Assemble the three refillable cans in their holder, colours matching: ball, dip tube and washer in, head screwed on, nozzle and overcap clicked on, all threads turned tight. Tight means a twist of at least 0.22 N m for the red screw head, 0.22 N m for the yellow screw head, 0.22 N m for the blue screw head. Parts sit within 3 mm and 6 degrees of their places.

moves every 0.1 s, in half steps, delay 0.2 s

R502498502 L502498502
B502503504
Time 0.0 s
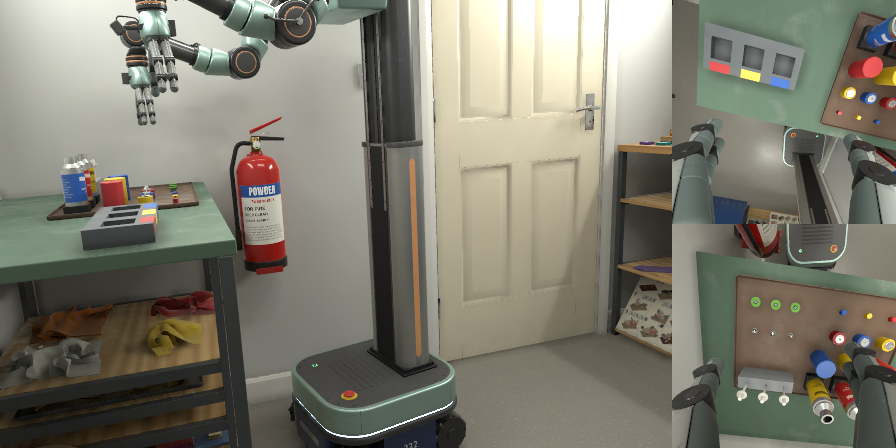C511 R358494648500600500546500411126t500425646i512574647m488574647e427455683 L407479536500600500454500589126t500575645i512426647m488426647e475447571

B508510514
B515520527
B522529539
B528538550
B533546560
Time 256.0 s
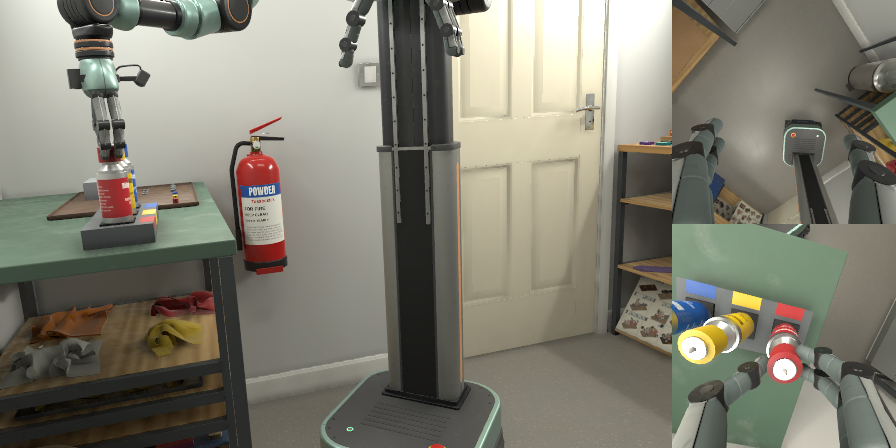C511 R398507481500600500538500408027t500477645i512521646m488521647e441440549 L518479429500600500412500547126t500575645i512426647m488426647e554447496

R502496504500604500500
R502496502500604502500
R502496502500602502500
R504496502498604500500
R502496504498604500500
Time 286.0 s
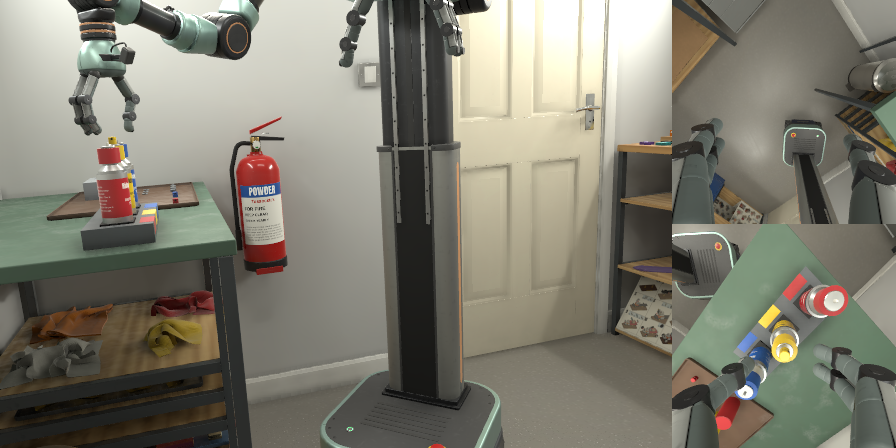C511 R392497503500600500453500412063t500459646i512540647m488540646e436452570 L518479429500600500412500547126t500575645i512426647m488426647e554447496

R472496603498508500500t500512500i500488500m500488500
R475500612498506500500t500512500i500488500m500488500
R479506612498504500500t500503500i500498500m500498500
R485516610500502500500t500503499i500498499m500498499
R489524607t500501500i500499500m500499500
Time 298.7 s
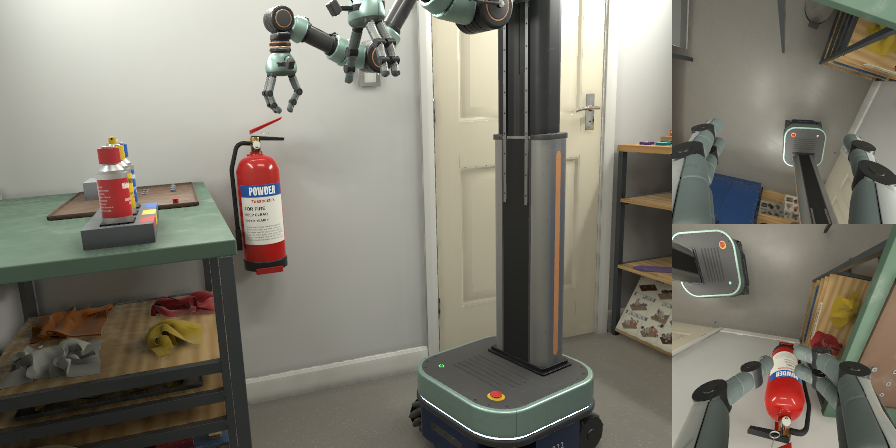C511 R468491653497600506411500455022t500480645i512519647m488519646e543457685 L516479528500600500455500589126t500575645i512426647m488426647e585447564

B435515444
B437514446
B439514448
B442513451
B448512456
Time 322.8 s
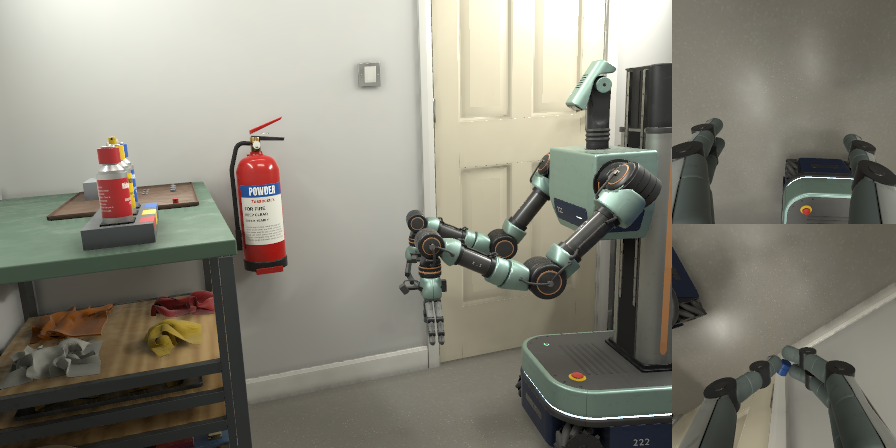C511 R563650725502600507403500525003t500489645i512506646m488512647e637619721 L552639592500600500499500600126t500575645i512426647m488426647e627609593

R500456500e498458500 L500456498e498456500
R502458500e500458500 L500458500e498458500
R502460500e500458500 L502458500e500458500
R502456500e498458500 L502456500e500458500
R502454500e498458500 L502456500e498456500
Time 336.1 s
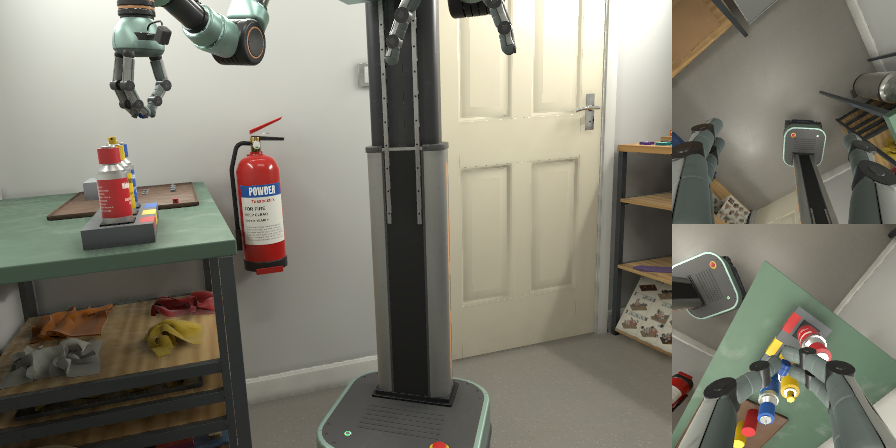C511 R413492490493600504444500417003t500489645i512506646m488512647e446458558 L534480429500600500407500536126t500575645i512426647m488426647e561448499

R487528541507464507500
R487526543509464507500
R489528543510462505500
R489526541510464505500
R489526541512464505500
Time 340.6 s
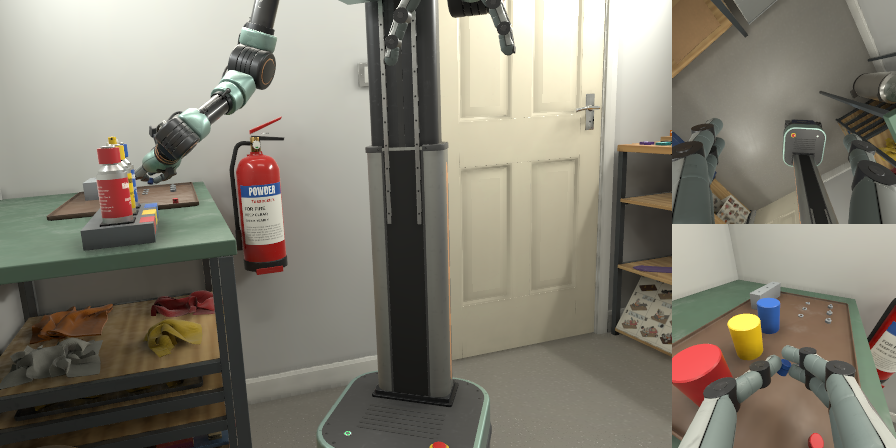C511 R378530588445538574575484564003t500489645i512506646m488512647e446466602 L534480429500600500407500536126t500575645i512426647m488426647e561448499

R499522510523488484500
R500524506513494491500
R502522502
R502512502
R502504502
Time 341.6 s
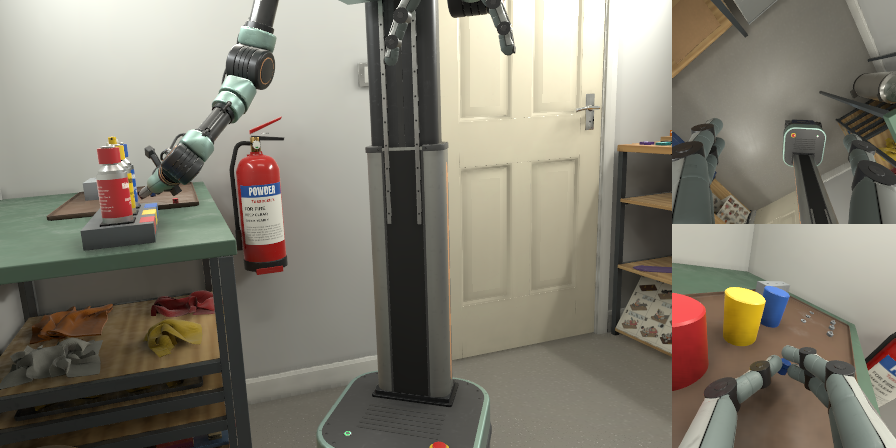C511 R377538592443531576566462565002t500489645i512506646m488511646e446467594 L534480429500600500407500536126t500575645i512426647m488426647e561448499

R502512498
R504506500
hold
hold
hold
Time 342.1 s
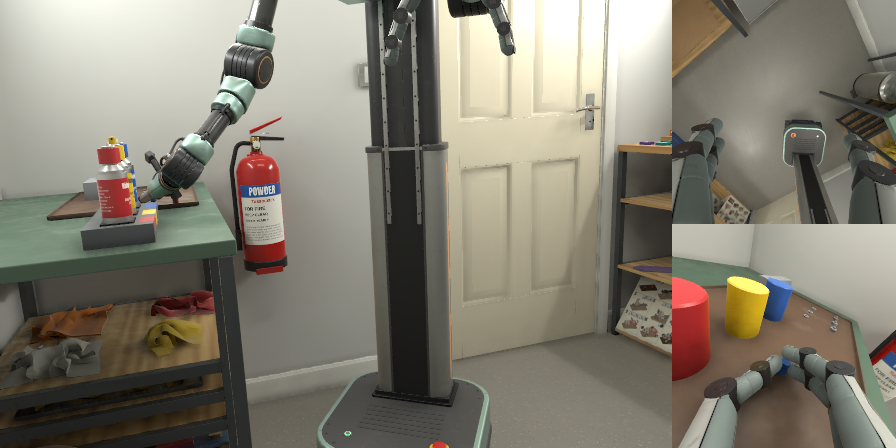C511 R377542591443532576565462565002t500489645i512506646m488511646e446467591 L534480429500600500407500536126t500575645i512426647m488426647e561448499

Rt500501500m500498499
Rt500499500m500499500
Rt500498500i500502500m500502500
Rt500497500i500503500m500503500
Rt500496500i500505500m500505500
Rt500493500i500511500m500508500
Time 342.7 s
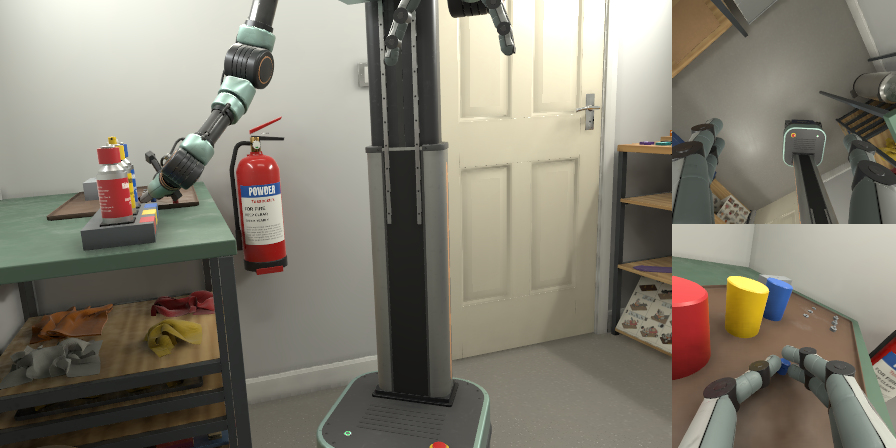C511 R377542591443532575565462566005t500487645i512507646m488512646e446467591 L534480429500600500407500536126t500575645i512426647m488426647e561448499

Rm500505500
Ri500508501
Rm500501500
hold
R506494496
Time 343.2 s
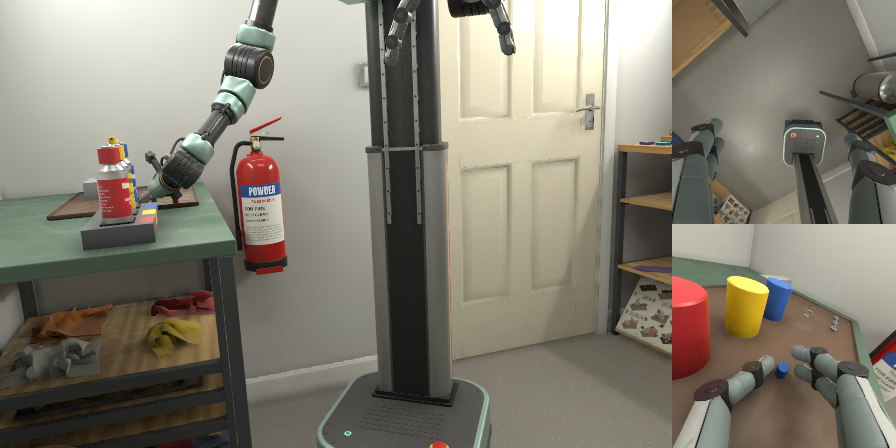C511 R377541591443532575565462566021t500480645i512518647m488519647e446467591 L534480429500600500407500536126t500575645i512426647m488426647e561448499

R515484485
R520476478
R520476478
R513482487
R506492496
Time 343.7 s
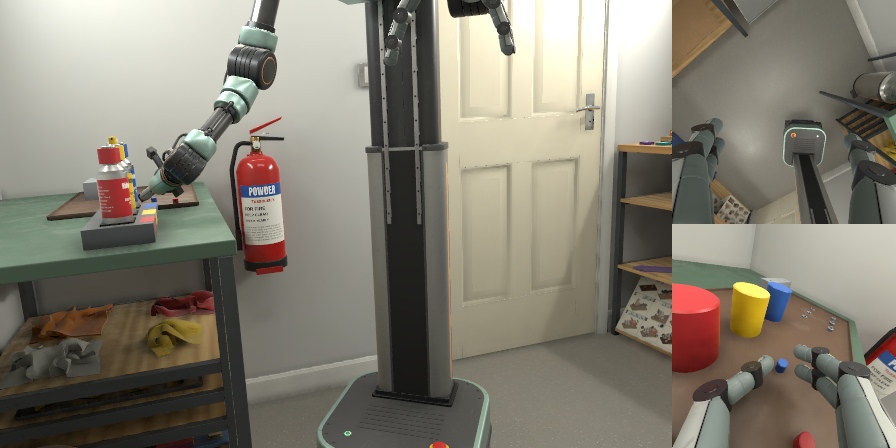C511 R381538586443533575565462566021t500480645i512518647m488519647e449467593 L534480429500600500407500536126t500575645i512426647m488426647e561448499

R502498500
hold
hold
R500496502492502501500t500501500i500499500m500499500
R500494504482504499500
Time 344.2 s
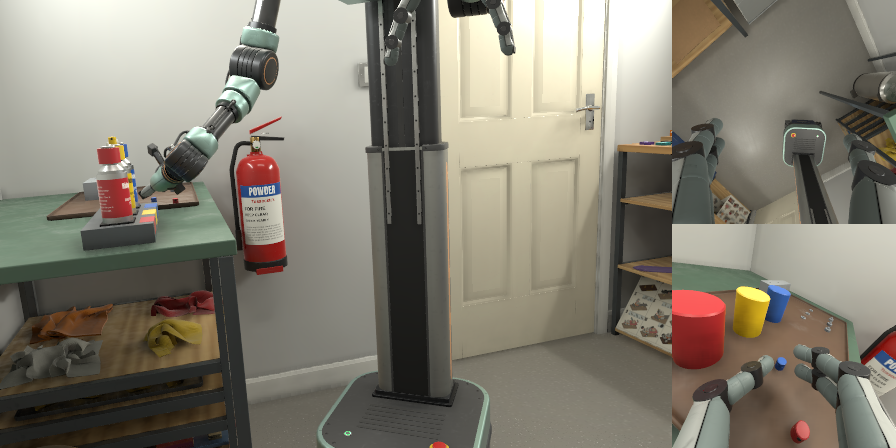C511 R381537586443532575565462566021t500480645i512518647m488519647e449467593 L534480429500600500407500536126t500575645i512426647m488426647e561448499

R498492506472508500500
R497492508466512499500
R495492506464514499500
R495492506464516499500
R497492506466516499500
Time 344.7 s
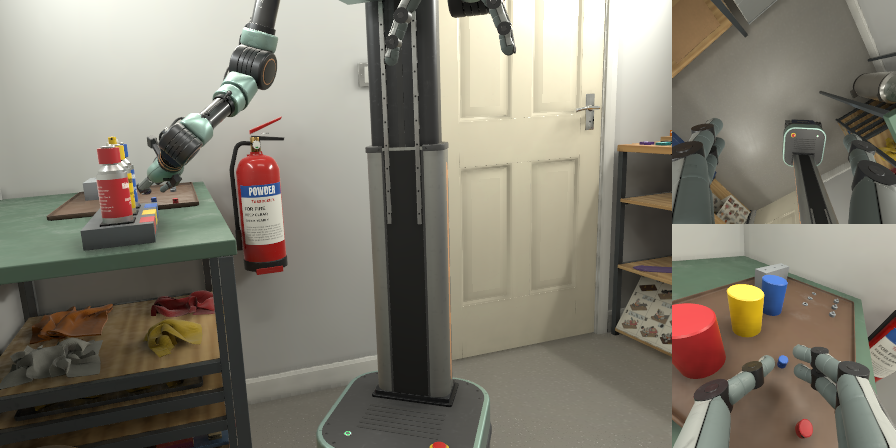C511 R380536586450554568572482567020t500481645i512518647m488518646e446466605 L534480429500600500407500536126t500575645i512426647m488426647e561448499

R497492506466518499500
R497492506466520499500
R497490508468520499500
R497490508468522497500
R497490508468522497500
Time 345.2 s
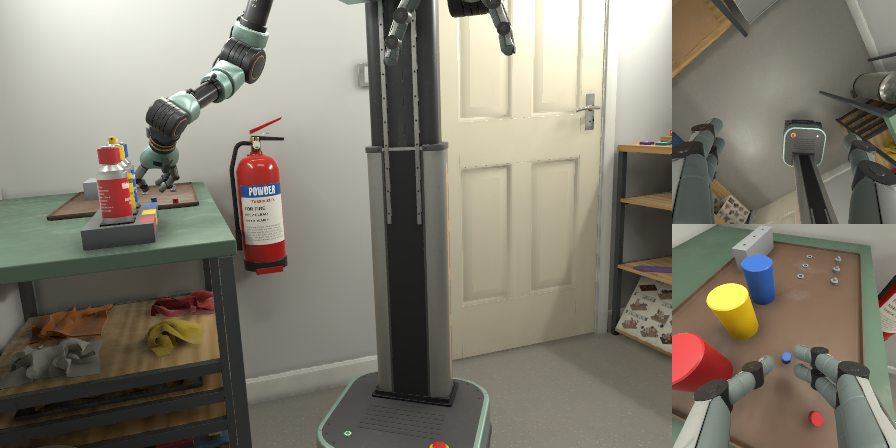C511 R379535587460572557582499558020t500481645i512518647m488518646e437459618 L534480429500600500407500536126t500575645i512426647m488426647e561448499

R497490508470524498500
R497490508472526496500
R497490508472526496500
R497488508472528496500
R497488508474530496500
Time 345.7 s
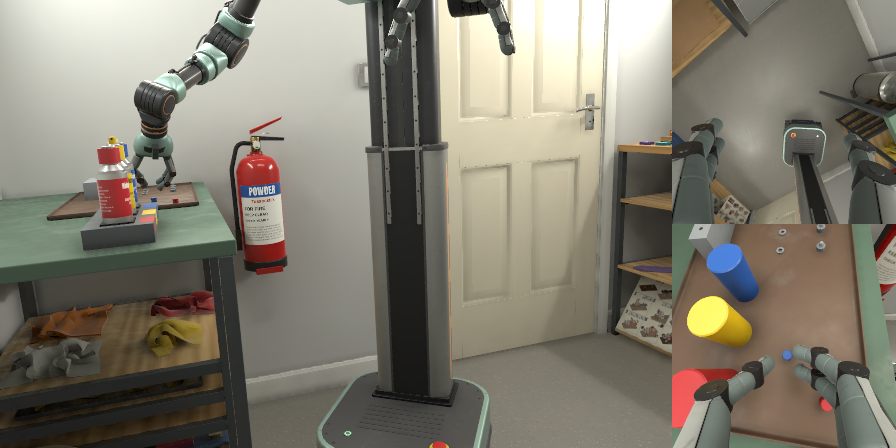C511 R378533589475588540594511533019t500481645i512518647m488518646e424446629 L533480429500600500407500536126t500575645i512426647m488426647e561448499

R497488508476530496500
R497490508478530496500
R497488508478530496500
R497488508480532496500
R499490508480534496500
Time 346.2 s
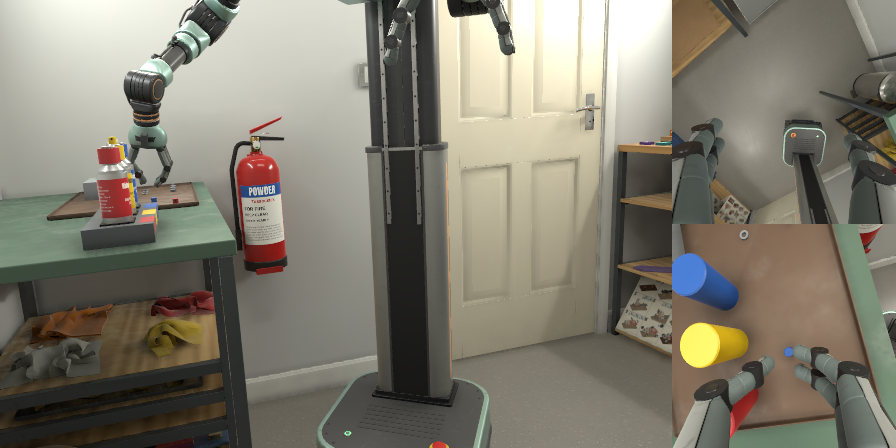C511 R377530591488596525599512503019t500481645i512518647m488518646e413429634 L533480429500600500407500536126t500575645i512426647m488426647e561448499

R499492508482534495500
R499492508482532495500
R499494508484530495500
R499498508486528497500
R501502508486530497500
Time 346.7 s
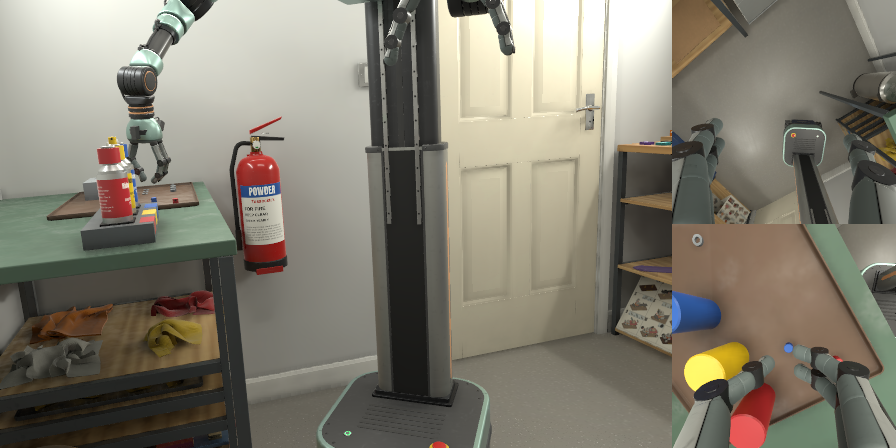C511 R377529592497599512596507474019t500481645i512518647m488518646e405414633 L533480429500600500407500536126t500575645i512426647m488426647e561448499

R501508508484532495500
R500514506484532495500
R502520506486528497500
R502522504492516499500
R504522502
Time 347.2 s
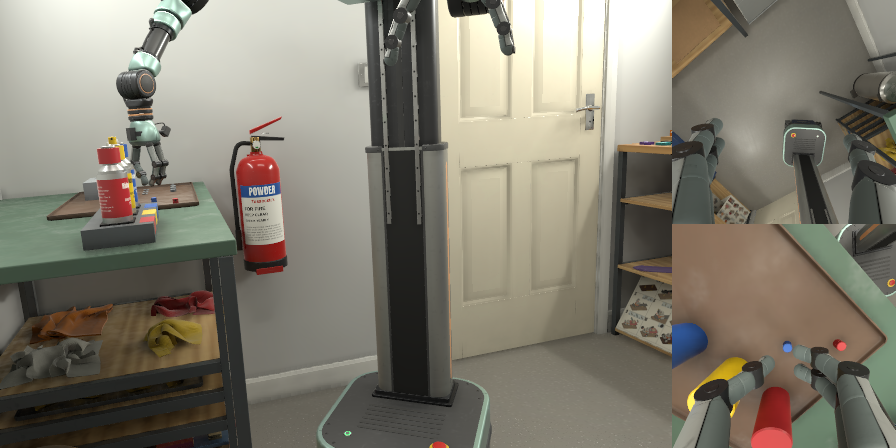C511 R376534593502600498584497446019t500481645i512518647m488518646e405413634 L533480429500600500407500536126t500575645i512426647m488426647e561448499

R504514500
hold
hold
hold
hold
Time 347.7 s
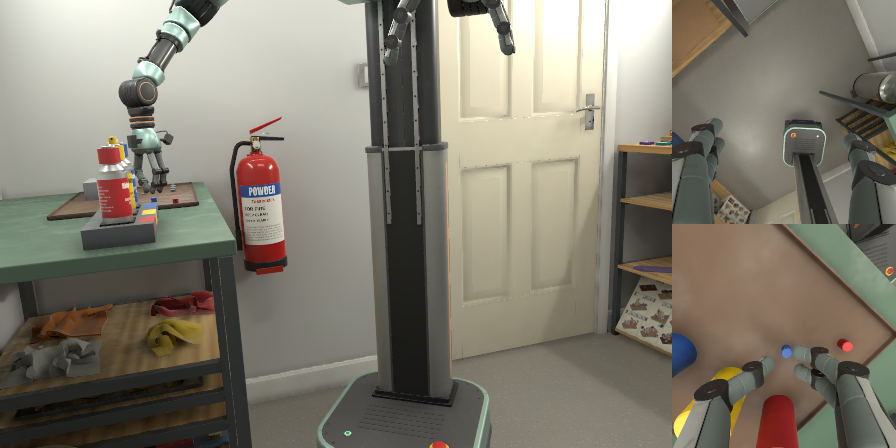C511 R376537593502600498584497445019t500481645i512518647m488518646e409419636 L533480429500600500407500536126t500575645i512426647m488426647e561447499

hold
R504496502
hold
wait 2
R502510502
R502522504
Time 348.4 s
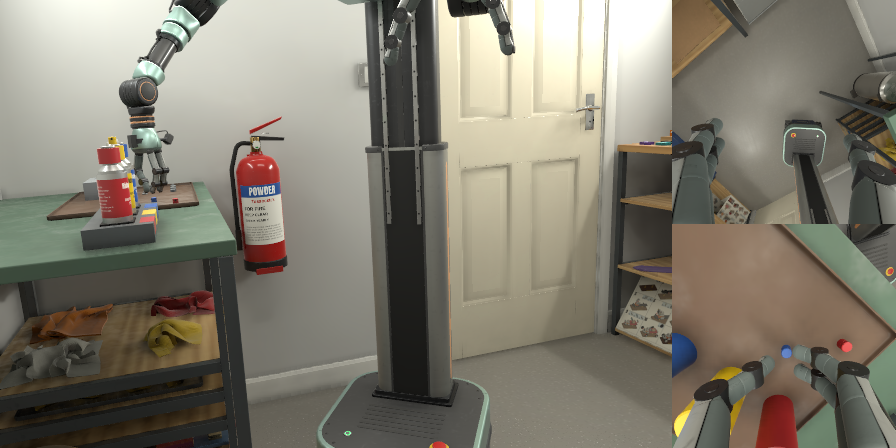C511 R376536593502600498584497445019t500481645i512518647m488518646e409419636 L533480429500600500407500536126t500575645i512426647m488426647e561448499

R504524504
R504520502
hold
hold
R502498502
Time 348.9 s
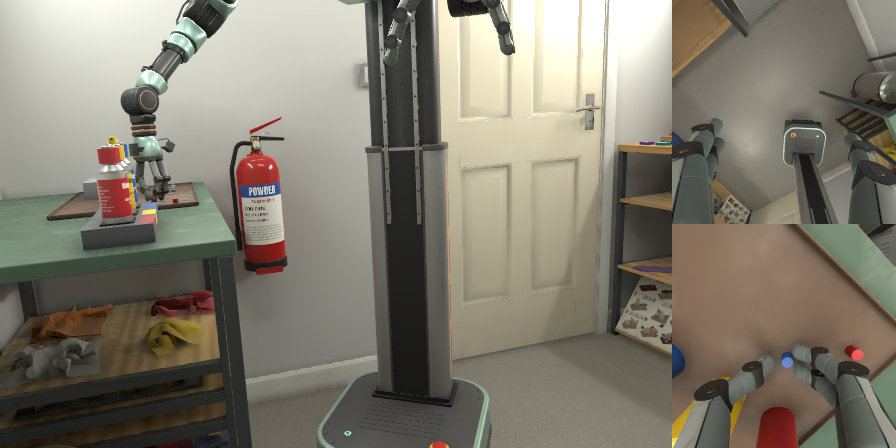C511 R376542593502600498584497445019t500481645i512518647m488518646e414427636 L533480429500600500407500536126t500575645i512426647m488426647e561448499

hold
Rt500504500i500495500m500496500
Rt500505500m500495500
Rt500505500i500495500m500495500
Rt500505500i500494500m500495500
Rt500505500i500495500m500495500
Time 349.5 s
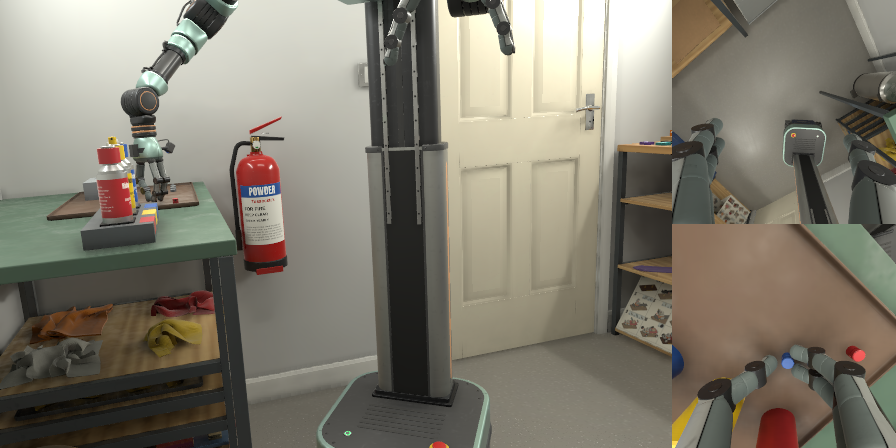C511 R376542593502600498584497445010t500486645i512513647m488513647e414428636 L533480429500600500407500536126t500575645i512426647m488426647e561448499

Rt500505500i500494500m500495500
Rt500499500i500494500m500499500
Rt500502499i500498499m500498499
R502494502
R502478502
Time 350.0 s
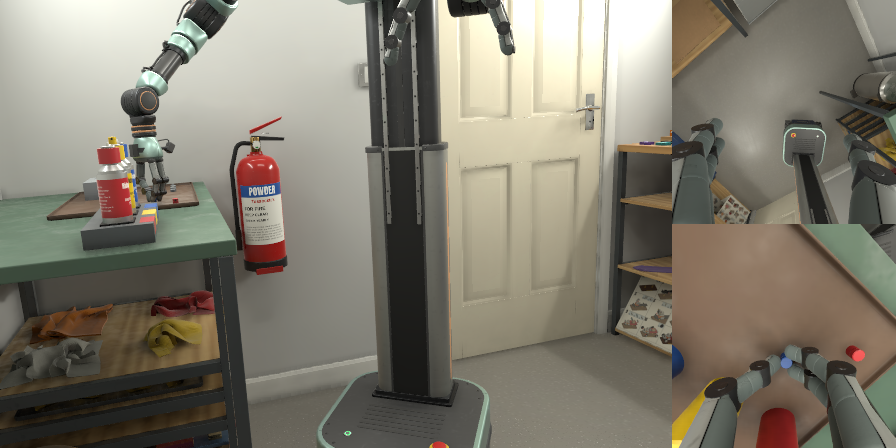C511 R376542593502600498584497445005t500487646i512508648m488511647e414427636 L534480429500600500407500536126t500575645i512426647m488426647e561448499

R502458496
R502438476502498500500
R506430451506498500500
R510430429508498499500
R513436417
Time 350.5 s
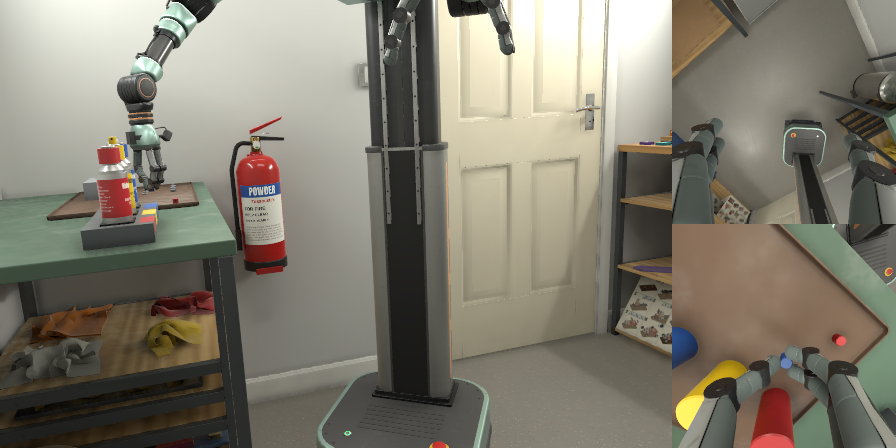C511 R377530588502600500584498446005t500488646i512509647m488511647e404413633 L533480429500600500407500536126t500575645i512426647m488426647e561447499

R513440413
R513440411500498500500
R515440414
R515440414498500500500
R517440412496502500500
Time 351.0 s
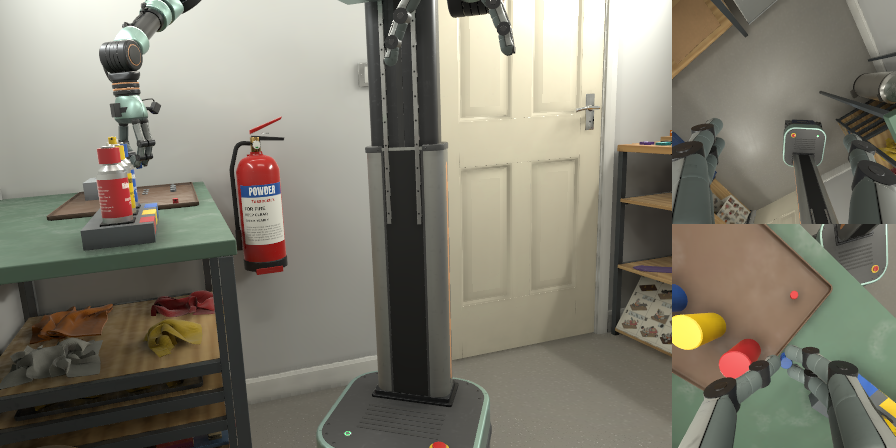C511 R379515564502600502585499447005t500488646i512509647m488511647e402414627 L533480429500600500407500536126t500575645i512426647m488426647e561448499

R517440412
R517440410496500500500
R517442414496500500500
R519446414496502500500
R517456418
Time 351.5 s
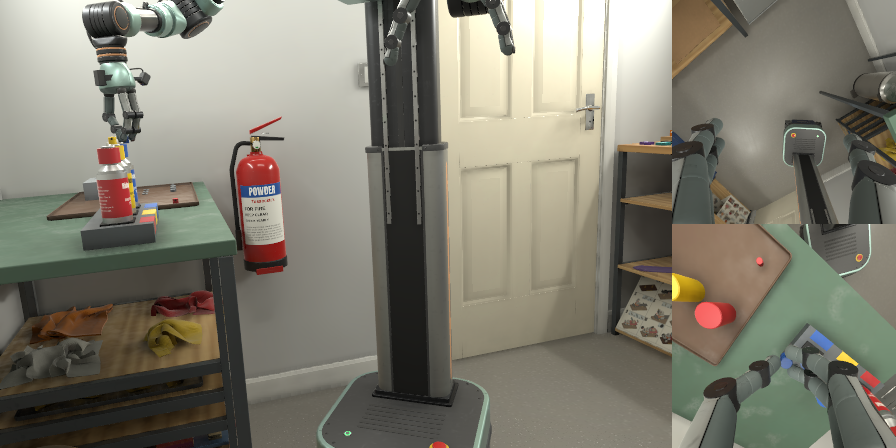C511 R383497537502600499585498447005t500488646i512509647m488511647e407433616 L533480429500600500407500536126t500575645i512426647m488426647e561448499

R513480437498502500500
R510504455
R506516481
R504516496
R502508504
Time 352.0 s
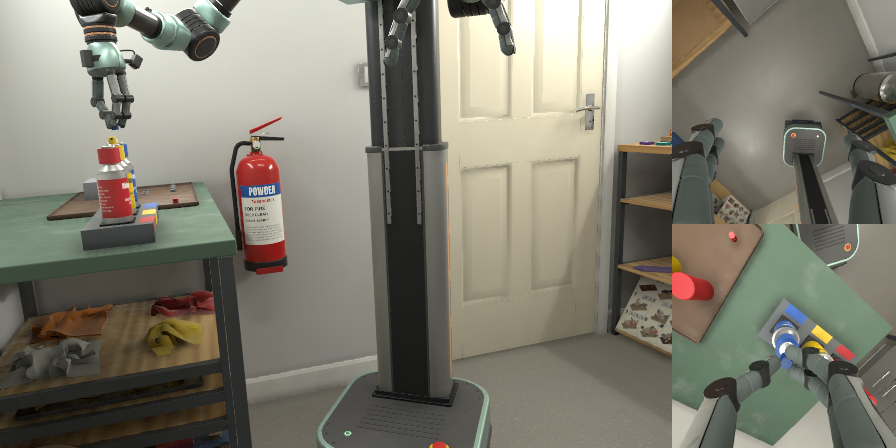C511 R385496524502600498584497446005t500488646i512509647m488511647e414446599 L534480429500600500407500536126t500575645i512426647m488426647e561448499

hold
hold
hold
R504502502
R504504502
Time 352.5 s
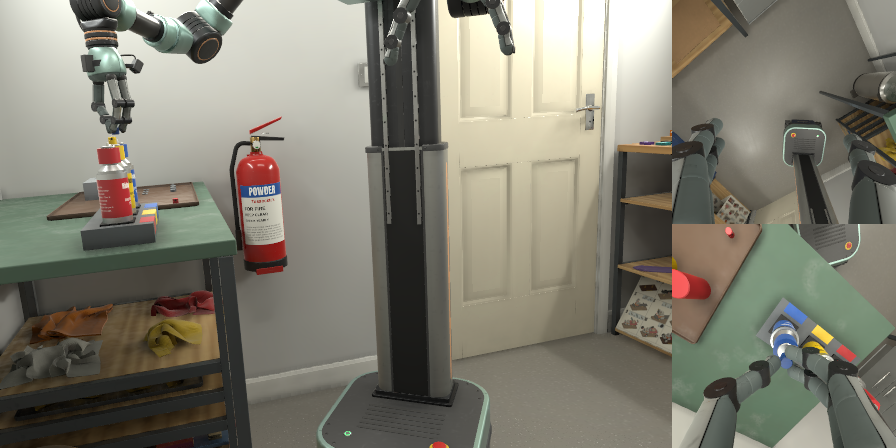C511 R385497524502600498584497446005t500488646i512509647m488511647e414447599 L533480429500600500407500536126t500575645i512426647m488426647e561448499

R504506502500500502500
R502504502
R502502502
hold
hold
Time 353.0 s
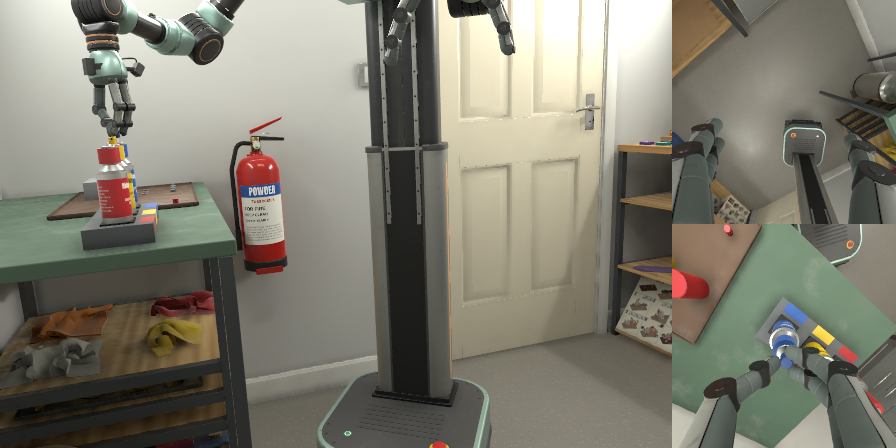C511 R386498524501600498584498446005t500488646i512509647m488511647e415448599 L534480429500600500407500536126t500575645i512426647m488426647e561448499

hold
R504498502500502506500
R506498502501502512500
R506498503501500510500
R504500502498500504500
R500500502496500496500
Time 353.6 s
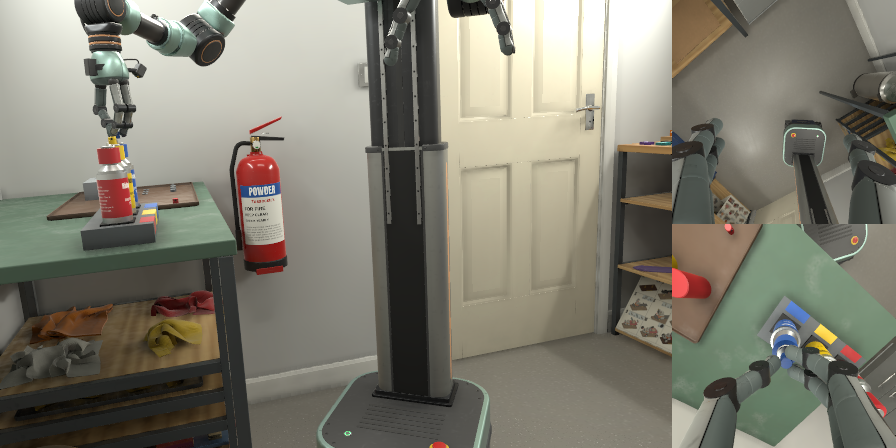C511 R386499524496600498583502445005t500488646i512509647m488511647e417449600 L533480429500600500407500536126t500575645i512426647m488426647e561448499

R498500504493500489500
R498500504491500487500
R498500504491500487500
R500498504
hold
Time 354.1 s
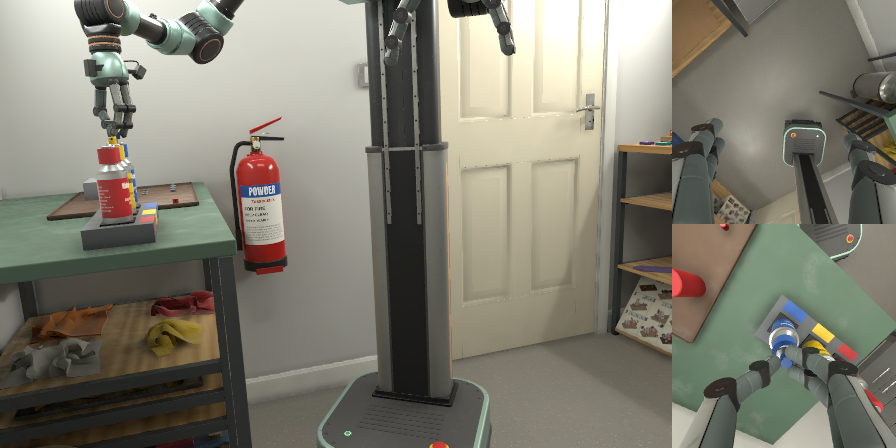C511 R385499524504600492583492445005t500488646i512509647m488511647e413446603 L533480429500600500407500536126t500575645i512426647m488426647e561448499

hold
Rt500501500i500501500m500501500
Rt500501500
Rt500501500i500501500
Rt500500499i500501500m500501500
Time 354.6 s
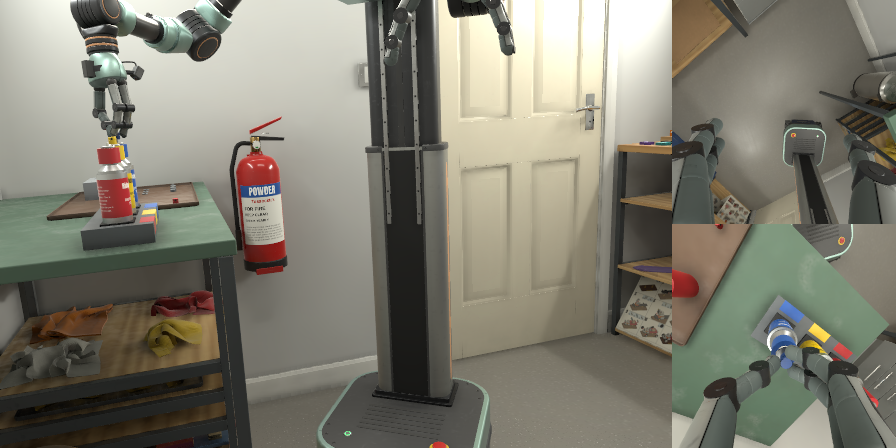C511 R385499524505600491583491445006t500488646i512510647m488512647e413445603 L534480429500600500407500536126t500575645i512426647m488426647e561448499

Ri500501500
Rm500501500
Rt500500501i500501500m500501500
Rt500500501
Ri500501500m500501500
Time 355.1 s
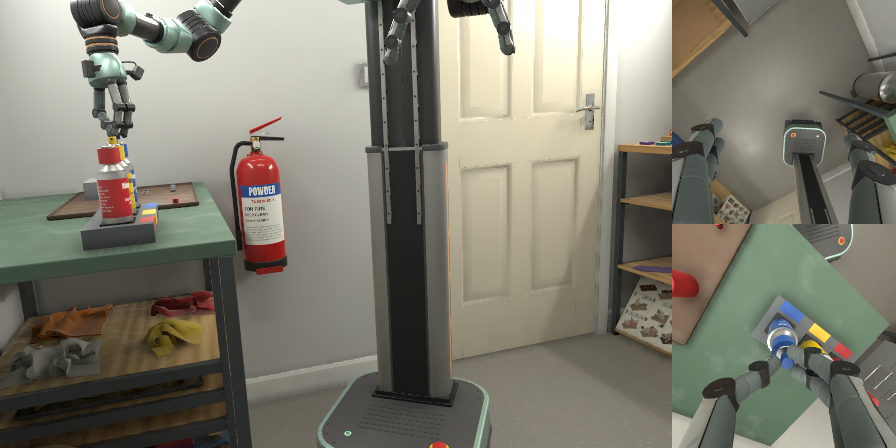C511 R385499525505600491583491445007t500488645i512511647m488513647e413445603 L533480429500600500407500536126t500575645i512426647m488426647e561448499

Ri500501500
hold
Ri500501500
Rm500501500
Ri500501500
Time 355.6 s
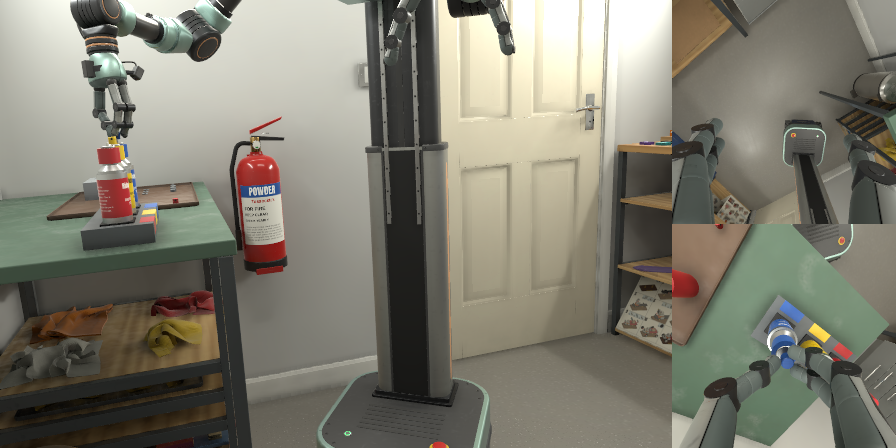C511 R385499525505600491583491445008t500488646i512512647m488514647e413445603 L533480429500600500407500536126t500575645i512426647m488426647e561448499

hold
Ri500501500
hold
Ri500501500
hold
Ri500501500
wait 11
Rt500499500i500501500m500501500
hold
hold
Rt500499500i500501500m500501500
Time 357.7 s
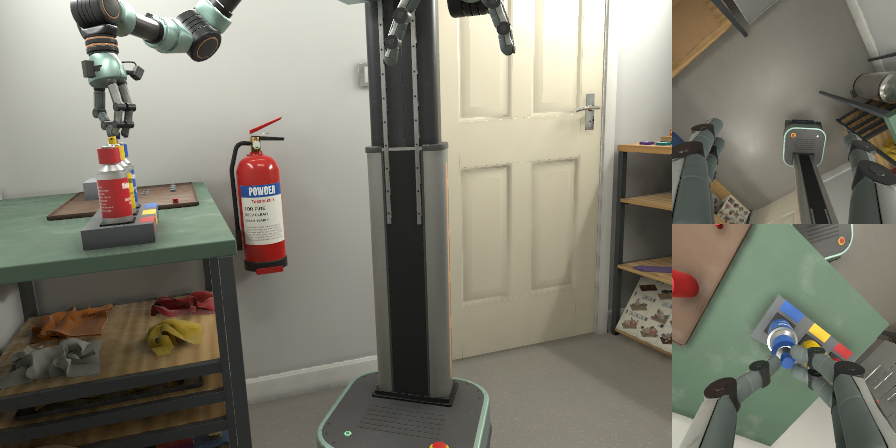C511 R385499525505600491583491445015t500485646i512517647m488517647e413445603 L533480429500600500407500536126t500575645i512426647m488426647e561448499

hold
Ri500501500m500501500
Rt500499500
Ri500501500m500501500
hold
Rt500499500i500501500m500501500
hold
Ri500501500m500501500
Rt500496499i500501499
Rt500487499i500509499m500509499
Rt500480500i500517500m500517500
Rt500478500i500521500m500521500
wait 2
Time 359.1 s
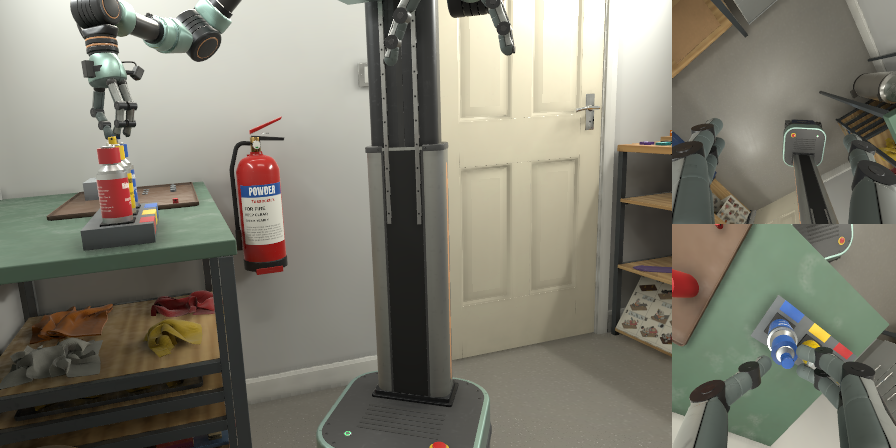C511 R385499525505600491583491445041t500470646i512528647m488528647e413445603 L533480429500600500407500536126t500575645i512426647m488426647e561448499

hold
hold
R502500502
R504520500506500503500
R508546497513500507500
R508568495513500507500
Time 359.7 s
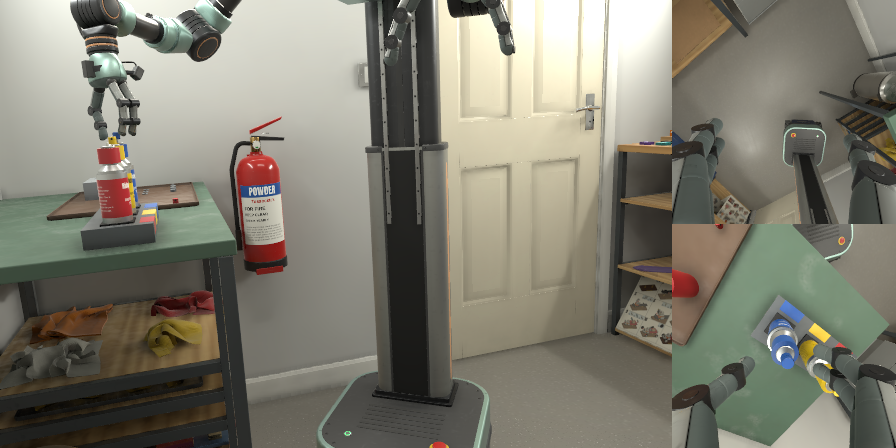C511 R385500525504600492583492445063t500459646i512540647m488540647e415447602 L533480429500600500407500536126t500575645i512426647m488426647e561448499

R506578498508500505500
R506576500
R504566502
R502548504
R500534502
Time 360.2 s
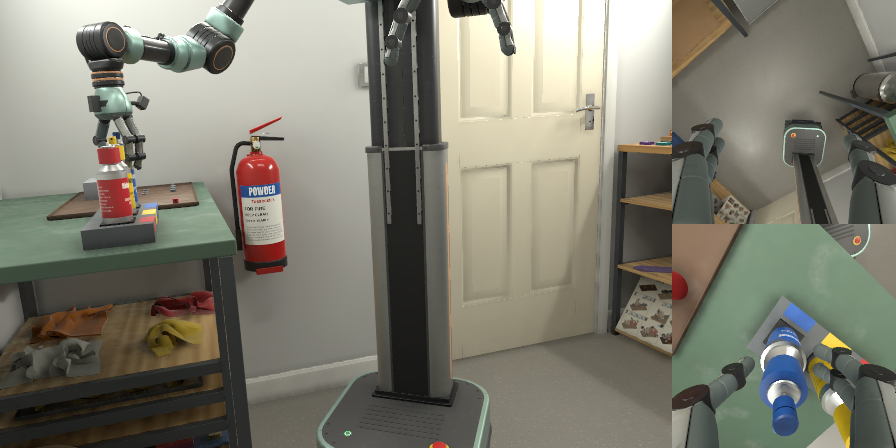C511 R386521524501600500583499445064t500459646i512540647m488540647e425456593 L534480429500600500407500536126t500575645i512426647m488426647e561448499

R502530502500500502500
R504534504
R502532504
R502526504
R504506506
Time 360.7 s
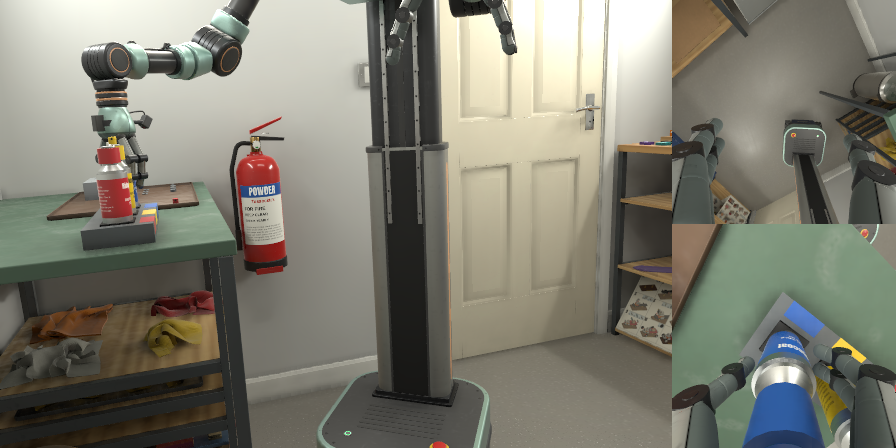C511 R386525523499600499583500445064t500459646i512540647m488540647e426457591 L534480429500600500407500536126t500575645i512426647m488426647e561447499

R504478506
R502438504
R500402504
R504392506
R506400505
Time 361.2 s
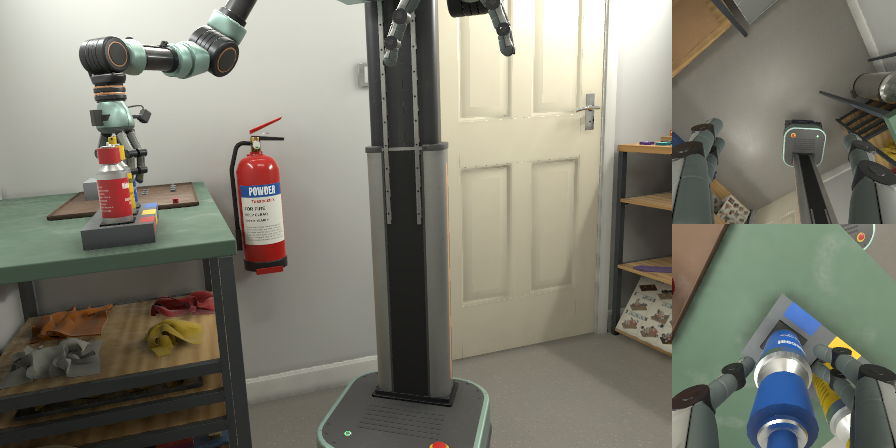C511 R386514523500600500583500445064t500459646i512540647m488540647e422454595 L533480428500600500407500536126t500575645i512426647m488426647e561448499

R504426502
R500452500
R500476500
R500490500
hold
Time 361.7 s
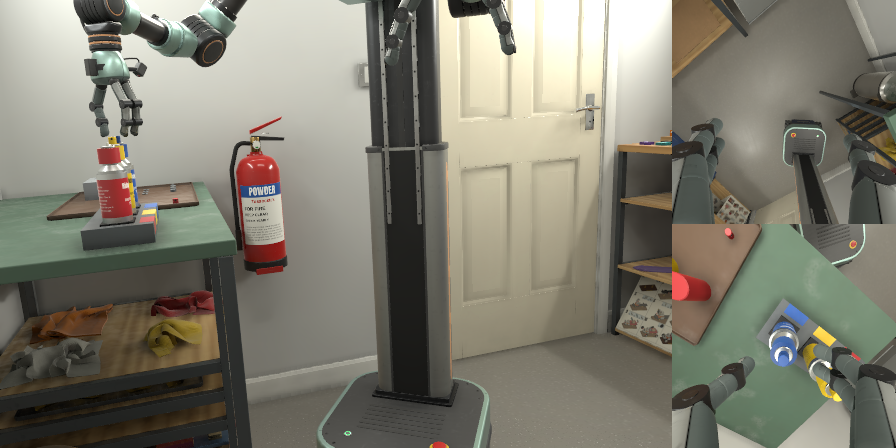C511 R386497524500600500583500445064t500459646i512540647m488540647e416449597 L534480429500600500407500536126t500575645i512426647m488426647e561448499

hold
hold
hold
R508508523500498500500t500508500i500492500m500492500
R516516547t500512500i500488500m500488500
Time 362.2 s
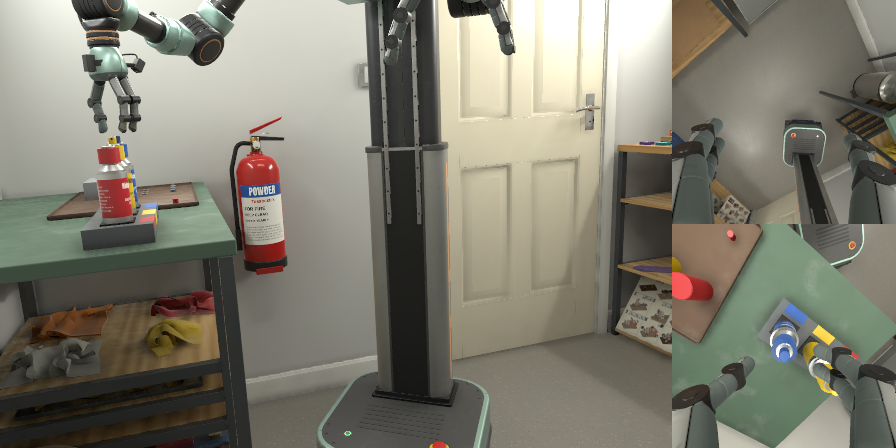C511 R386497524500600500583500445064t500459646i512540647m488540647e416448597 L534480429500600500407500536126t500575645i512426647m488426647e561448499

R518526571498498500500t500512500i500488500m500488500
R519534587498498498500t500512500i500488500m500487500
R516542595500500498500t500512500i500488500m500488500
R512546591502502500500t500503499i500498499m500497499
R510548592502502500500t500503500i500497500m500497500
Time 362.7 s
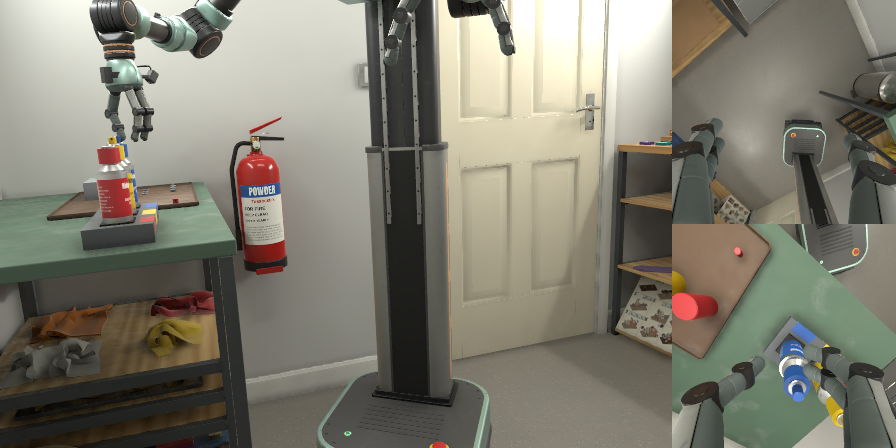C511 R390504540500600500584499446034t500474646i512526647m488525647e410436619 L533480429500600500407500536126t500575645i512426647m488426647e561448499

R509548590502504500500t500502500m500498500
R507548590502504500500t500503500i500497500m500497500
R507550590502504500500t500501500i500499500m500499500
R506552592500506498500t500502499i500498499m500498499
R507554588498506498500t500501500i500497500m500498500
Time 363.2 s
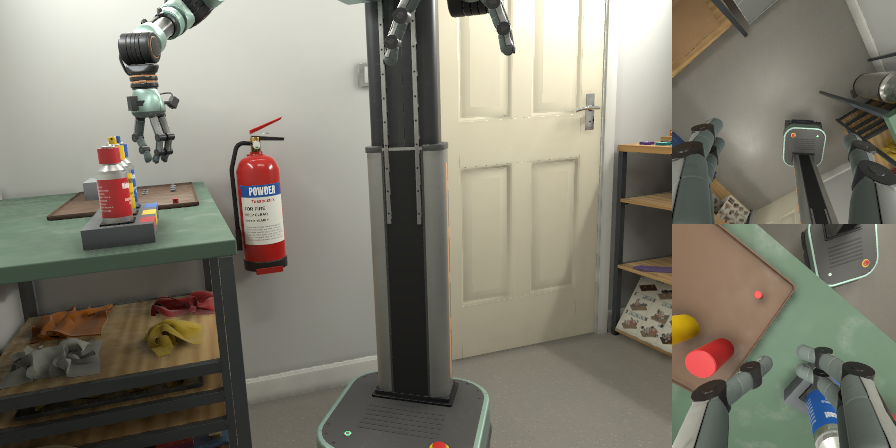C511 R392518564500600502583501444024t500480645i512521647m488520647e405416631 L533480429500600500407500536126t500575645i512426647m488426647e561448499

R506556572494508500500t500502500i500499500
R506556552492508501500t500501500m500499500
R504546528t500499500
R503532508498502500500t500499500i500499500
R504514500
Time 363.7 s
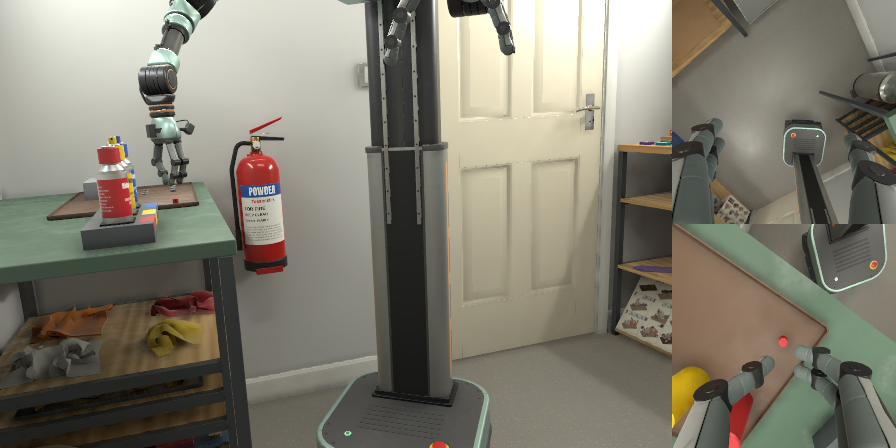C511 R393534583501600497579497438020t500481645i512519646m488518647e411420638 L533480429500600500407500536126t500575645i512426647m488426647e561448499

hold
Rt500501500
hold
R502498502
R502508502
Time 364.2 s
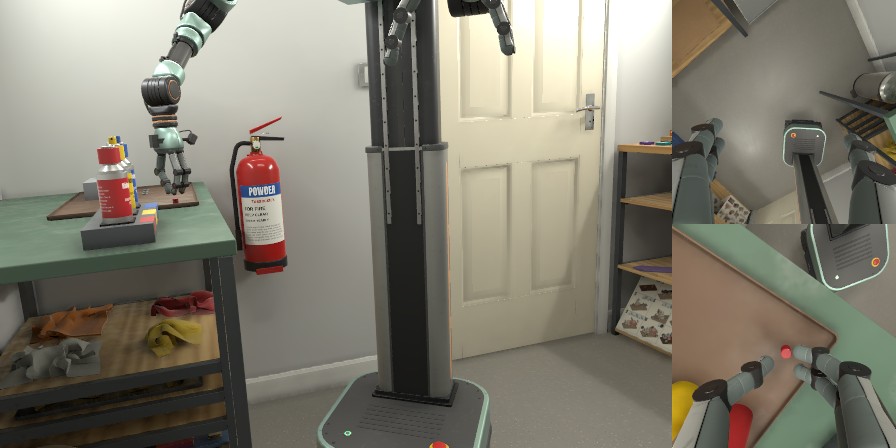C511 R393537583501600497578497438020t500481645i512518646m488518646e413424639 L533480429500600500407500536126t500575645i512426647m488426647e561447499

R502520502
R502522502
R504518500
R504510502
R502502502
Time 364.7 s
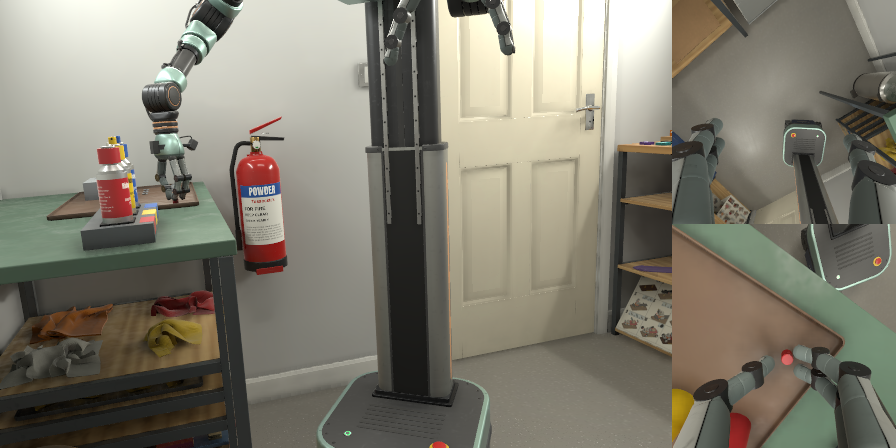C511 R393542583501600497578497438020t500481645i512518646m488518646e418431639 L533480429500600500407500536126t500575645i512426647m488426647e561448499

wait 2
Rt500503500i500497500m500496500
Rt500504500i500496500m500495500
Rt500504500i500496500
Rt500504500i500496500m500495500
Rt500504500i500496500m500495500
